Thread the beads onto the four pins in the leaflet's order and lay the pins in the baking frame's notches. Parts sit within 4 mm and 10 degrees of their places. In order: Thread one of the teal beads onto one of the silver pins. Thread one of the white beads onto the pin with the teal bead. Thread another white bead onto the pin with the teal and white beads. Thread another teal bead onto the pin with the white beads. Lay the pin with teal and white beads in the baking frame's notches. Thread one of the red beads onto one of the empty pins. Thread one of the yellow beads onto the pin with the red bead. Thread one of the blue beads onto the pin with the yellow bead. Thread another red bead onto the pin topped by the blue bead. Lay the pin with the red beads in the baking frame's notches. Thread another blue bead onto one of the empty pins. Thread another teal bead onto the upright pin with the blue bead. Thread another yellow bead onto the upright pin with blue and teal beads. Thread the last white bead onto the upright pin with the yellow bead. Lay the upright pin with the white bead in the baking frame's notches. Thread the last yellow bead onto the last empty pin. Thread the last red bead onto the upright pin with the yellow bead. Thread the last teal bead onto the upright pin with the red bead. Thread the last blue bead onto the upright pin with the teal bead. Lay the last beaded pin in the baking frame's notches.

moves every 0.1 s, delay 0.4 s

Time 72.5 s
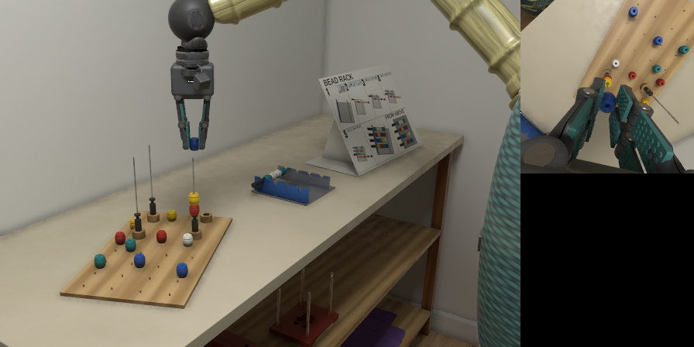C519 R472580526500600500400500495018e583487560

R499501499
R497508498
R495516497
R496518497
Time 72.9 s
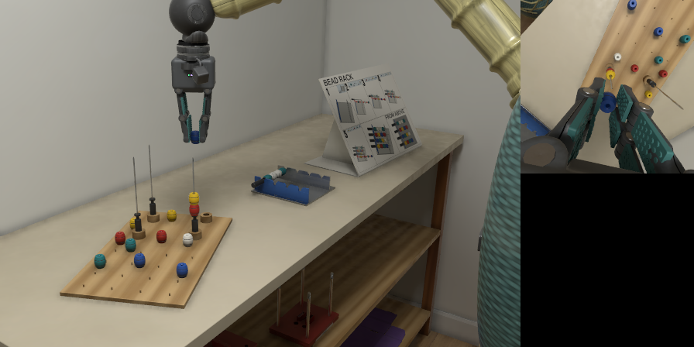C519 R473578528500600500400500499018e584486561

R498517499
R500518500e495508504
R500524500e493510505
R500533500e491511504
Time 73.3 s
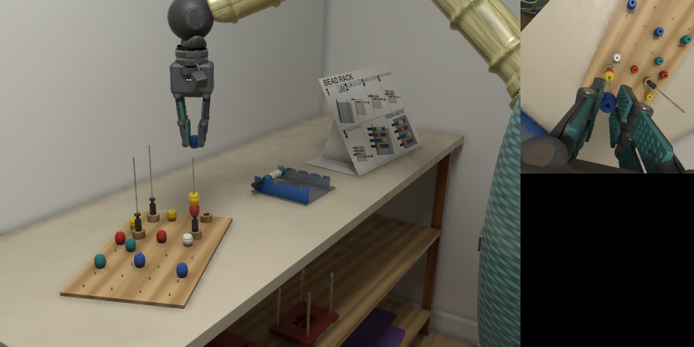C519 R471581528500600500400500499018e582487560

R500538499e489513503
R500533499
R500522500500500500518
R500511500
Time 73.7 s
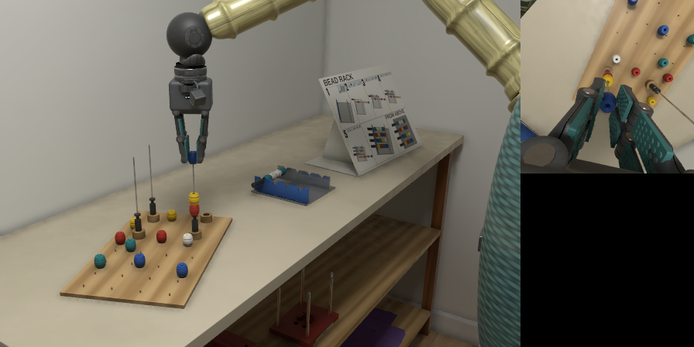C519 R471590528500600500400500499018e579491561

hold
hold
hold
hold
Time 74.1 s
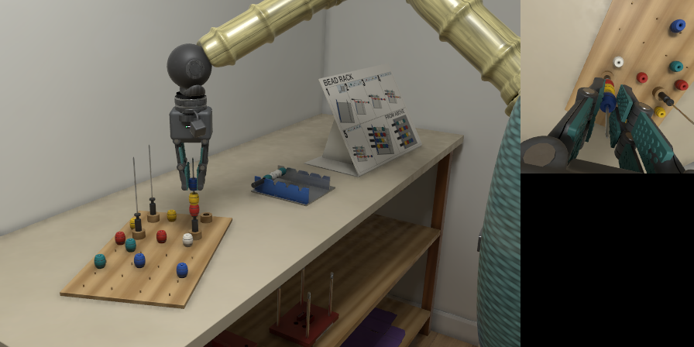C519 R471604528500600500400500499018e575495562

R500489499
R500477499e508492500
R501462499e512488500
R500455500e513486498
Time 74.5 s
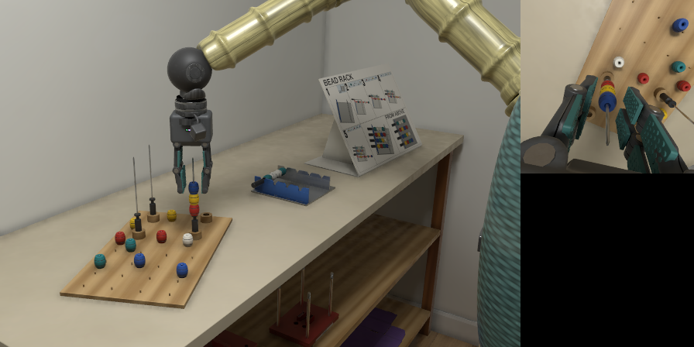C519 R471605528500600500400500499036e575496562

R497456499500502500500e510486494
R493465497500505500500e503490490
R483482494500512500500e491496484
R474497491500519500500e479502478
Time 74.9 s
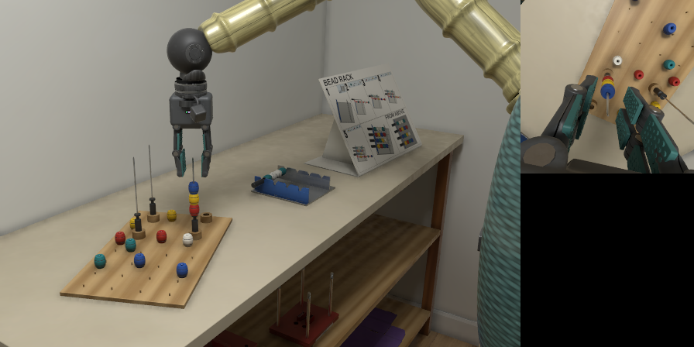C519 R471593528500600500400500499036e578492561

R468509490500522499500e472507475
R468517490500522500500e471511475
R477528492500517500500e475514483
R487538496500510501500e481515492
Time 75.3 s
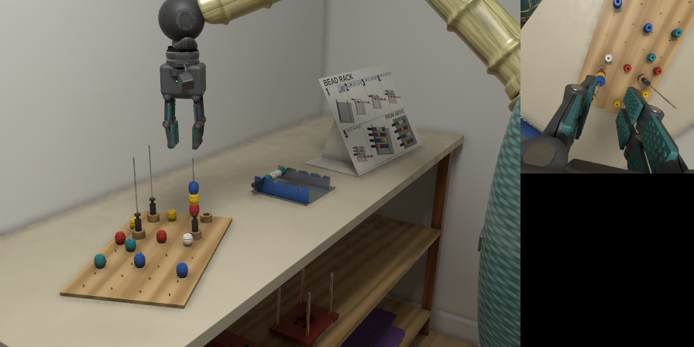C519 R466581526500600500401500512036e579488557

R494545499500505501500e485516499
R498547500e487517503
R500538500e490513503
R501526499e494509502
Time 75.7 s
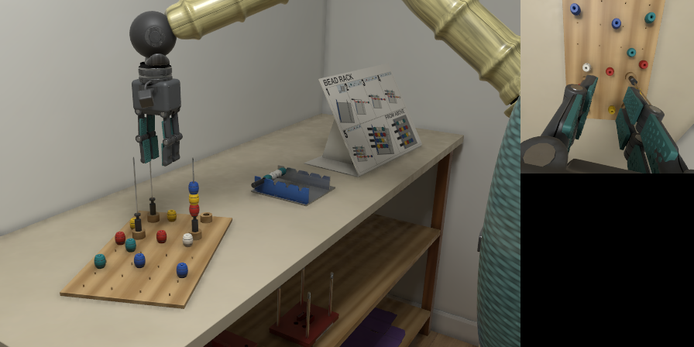C519 R455590522501600500408501539036e567493548

R501512499
hold
hold
hold
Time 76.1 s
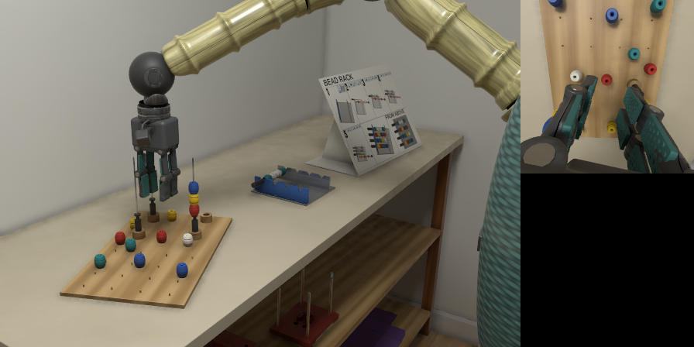C519 R453607522500600500409500542036e561499548

R500511500
R500525500
R500538499e489516502
R500542499e487519503
R501536500e489517502
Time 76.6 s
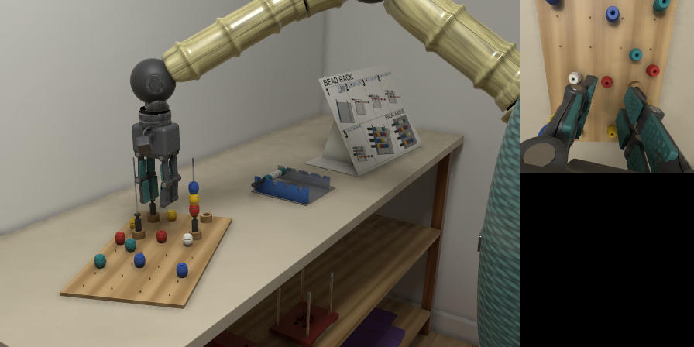C519 R454609522500600500409500542036e560501548

R501523500
R501511500
R500504500
hold
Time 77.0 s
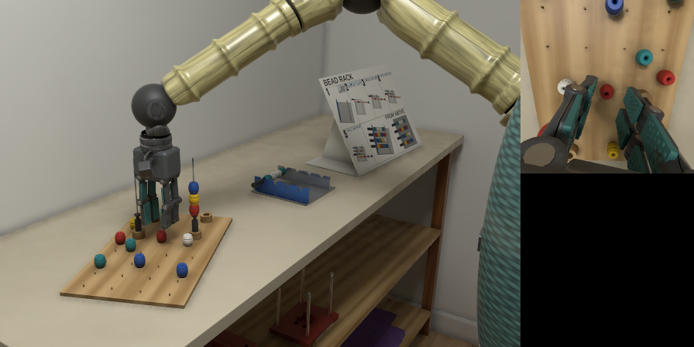C519 R454624522500600500409500541036e556507548

hold
R500499499500500500464
hold
R500500500
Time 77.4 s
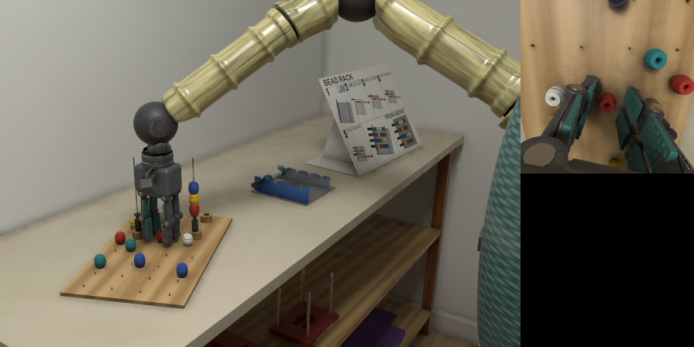C519 R454630522500600500409500542036e554510548

hold
hold
hold
R500489500
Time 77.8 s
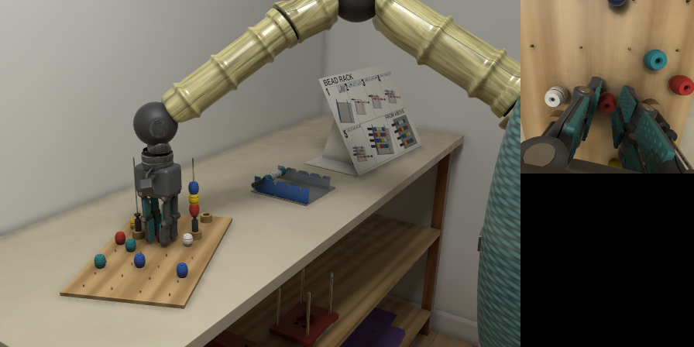C519 R454630522500600500409500542019e554510548

R500476500
R500462499e512483500
R501452499e515480501
R501448500e516479500
